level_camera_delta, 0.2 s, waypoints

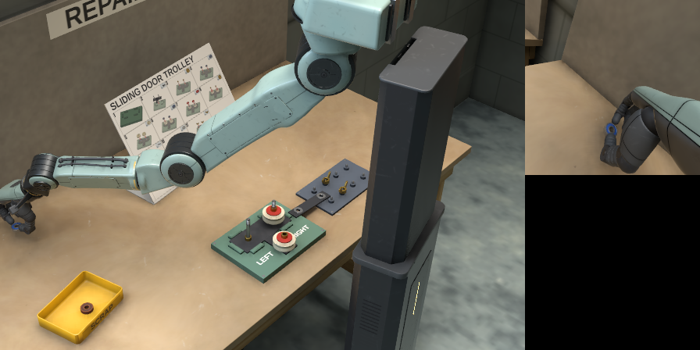R -608 1356 1507, -3 100 2, -81 -4 58, 11, tips 23 34 129, 24 76 131, 8 52 83, -14 49 74. Base. Camera 1390, 1 62 79, 100 -1 0

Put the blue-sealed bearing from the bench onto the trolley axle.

R500473500501499500489t501504499i501496498m500500496r500501498 B500500500
